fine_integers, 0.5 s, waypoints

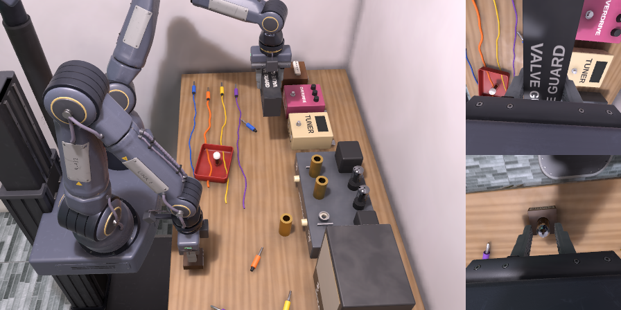R 281 -218 55, 0 0 -100, -1 100 0, 36. L 505 253 192, 0 0 -100, 100 1 0, 49. Base. Camera 375 -789 1050, 1 66 -75, 100 -3 -1
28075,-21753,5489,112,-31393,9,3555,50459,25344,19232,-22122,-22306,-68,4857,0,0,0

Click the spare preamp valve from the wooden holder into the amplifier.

28026,-21713,3761,113,-31409,-17,0,50464,25343,19264,-22124,-22297,-73,3864,-9,18,2
